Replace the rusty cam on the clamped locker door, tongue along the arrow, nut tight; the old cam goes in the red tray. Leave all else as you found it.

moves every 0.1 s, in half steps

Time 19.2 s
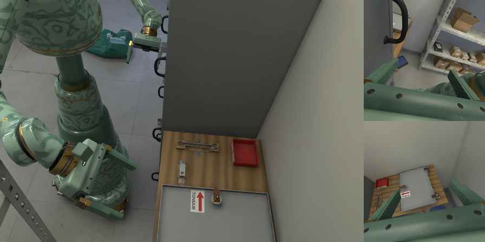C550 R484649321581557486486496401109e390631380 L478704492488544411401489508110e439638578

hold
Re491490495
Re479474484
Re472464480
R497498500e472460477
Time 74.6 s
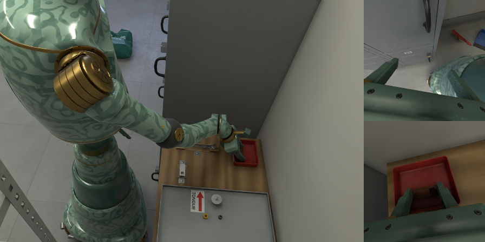C550 R588757422561579496494499400053e506678385 L469802486558581493459521411110e403694488

R500500500500500500507
hold
hold
R500498500
R500488500
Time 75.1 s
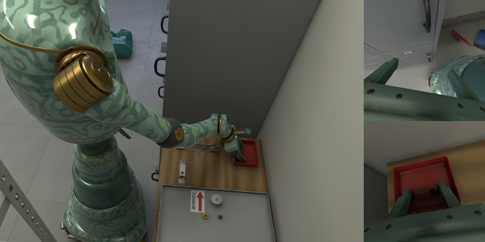C550 R588757422561579496494499400060e506678385 L469802486558581493459521411110e403694488

R499476498
R490462495
R479450492500500500508
R457452484501500502500
R432460474500500503500
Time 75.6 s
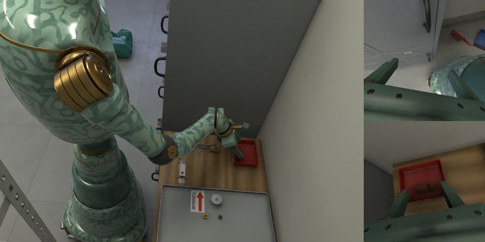C550 R581745420561579497495500400068e501683373 L469802486558581493459521411110e403694488

R411470468500500503500
R400478465501500504500e428534436
R398484462501502504500
R398490462500502506500
R399500463
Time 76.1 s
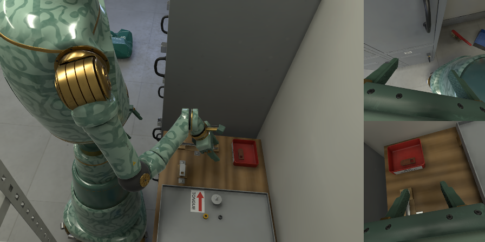C550 R555740410558582497494500400068e483691355 L469802486558581493459521411110e403694488

R402508464500500503500
R402516464501500504500
R403518465500500506500
R409518468
R418518470500502503500
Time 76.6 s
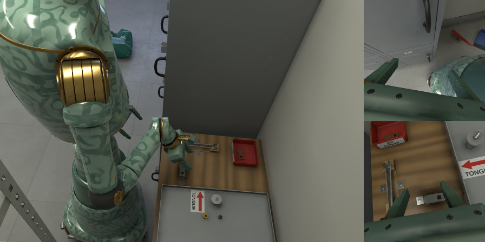C550 R529744401555583497495500400068e465691341 L469802486558581493459521411110e403694488

R439514479500502503500
R461508486500500503500
R482504495
hold
R500500500
hold
R502500499
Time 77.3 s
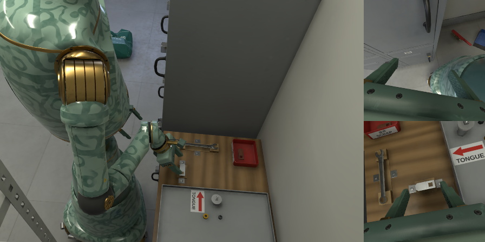C550 R522745399554584497494500400068e460689337 L469802486558581493459521411110e403694488

R506510500
R511522501
R516532500
R518536500
R516526500
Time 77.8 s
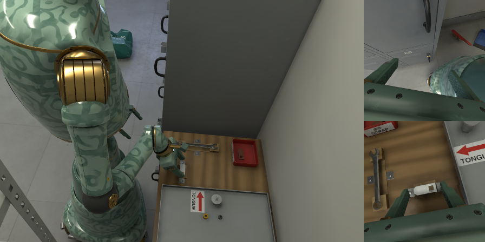C550 R525752399554584497494500400068e462690338 L469802486558581493459521411110e403694488

R508514501
R503504500
R500500500
R500500500500500500460
R500500500500500500460
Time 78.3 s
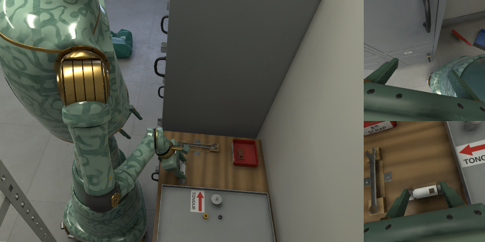C550 R526754398554584497494500400068e463690339 L469802486558581493459521411110e403694488

R500500500500500500460
R497502500500500500463
hold
hold
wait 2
R500496500
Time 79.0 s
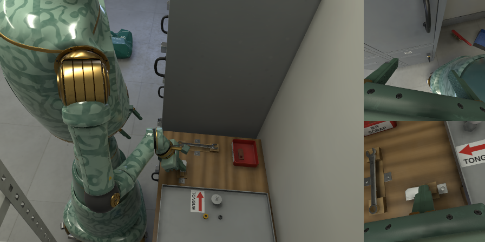C550 R526754398555584497494500400000e463690339 L469802486558581493459521411110e403694488

R498490501500500500540
R497482505500500500540
R492478509500500500540
R486476515500500500528
R485476516
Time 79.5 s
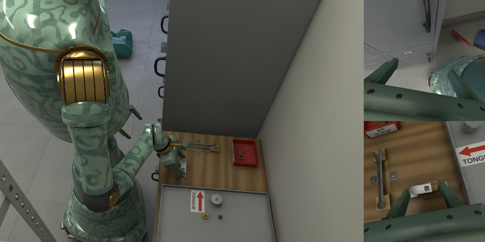C550 R525750400554584497494500400064e462690339 L469802486558581493459521411110e403694488

R488480513
R491488511
R495494507
hold
hold
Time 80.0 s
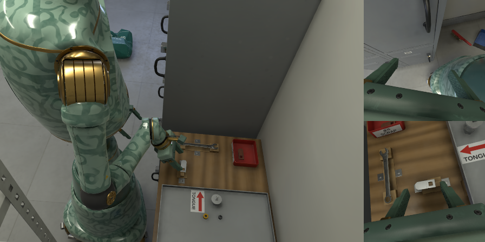C550 R522746403554584497494500400067e460691341 L469802486558581493459521411110e403694488

R507510499500502500500
R513522499500504500500
R520532499500506500500
R523536499500506500500
R516526500
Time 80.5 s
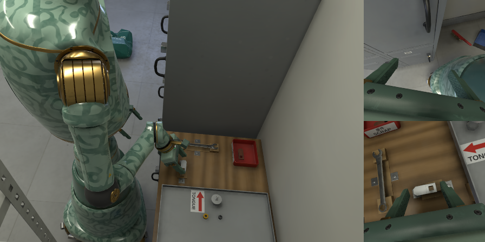C550 R527753403554584495490500400067e463692344 L469802486558581493459521411110e403694488

R507514499
hold
hold
R500500500500500500460
R500500500500500500460
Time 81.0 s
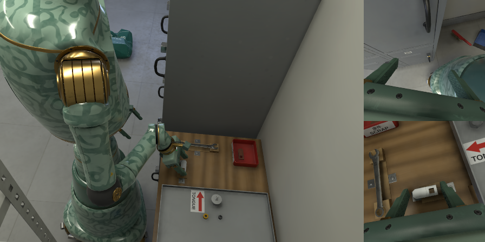C550 R527755402554584494490500400058e464692344 L469802486558581493459521411110e403694488

R501500502500500500460
R500500500500500500490
R500500500500500500490
R500500500500500500490
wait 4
R502484499
R505466493
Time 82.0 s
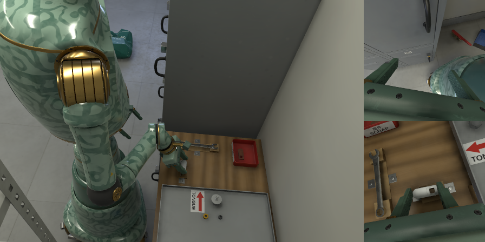C550 R528753403554584494490500400053e464692344 L469802486558581493459521411110e403694488

R517450477
R534440460
R551446442500498500500
R563460429
R569478421498498501500
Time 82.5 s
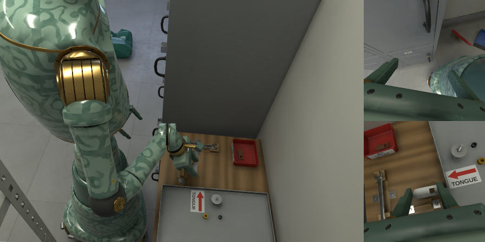C550 R538740390554584495491500400053e469686333 L469802486558581493459521411110e403694488

R571492417498498501500e535460448
R569500418499498498500e530460455
R563504426499498498500e528462462
R546504446500498500500e521474476
R526504469
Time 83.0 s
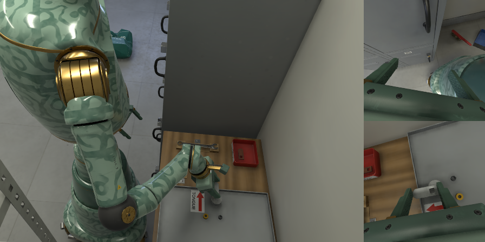C550 R555740370554584496493499400053e477676322 L469802486558581493459521411110e403694488

R511502488
R502500496
hold
hold
R498504501
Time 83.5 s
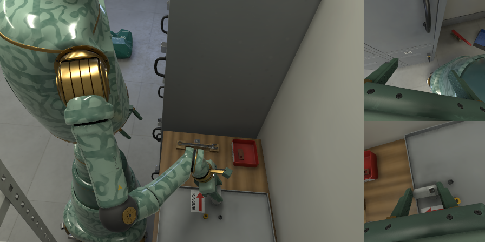C550 R557740368554584496493499400053e477676321 L469802486558581493459521411110e403694488

R496510501500498500500
R497520500
R498526501
R498522501
R500512500
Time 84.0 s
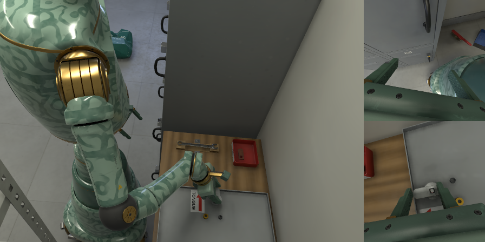C550 R556745369554584496494499400053e477677323 L469802486558581493459521411110e403694488

R500504500
hold
hold
R497504500500494500500
R497504500500492500500
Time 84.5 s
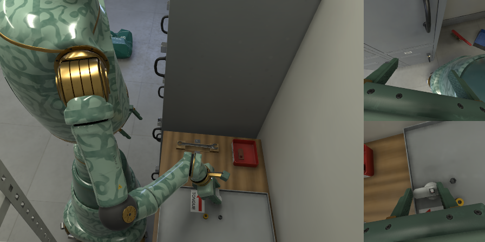C550 R556745369555583497497499400053e477677323 L469802486558581493459521411110e403694488

hold
hold
R502504499501508502500
R502504499501514502500
R502504499500512500500
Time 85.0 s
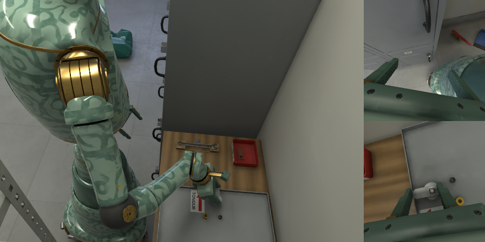C550 R556745368554584495492499400053e477678323 L469802486558581493459521411110e403694488

hold
R500504500501498502500
R498504501501492502500
hold
hold
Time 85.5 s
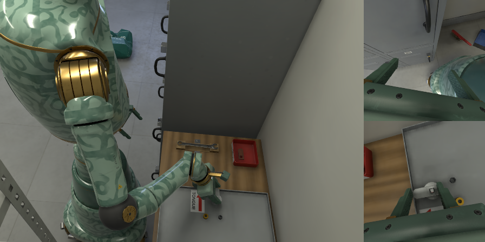C550 R556745369555584496494499400053e477677323 L469802486558581493459521411110e403694488

R500504500500498500510
R500504500500498500507
hold
hold
R500502497
R500494497
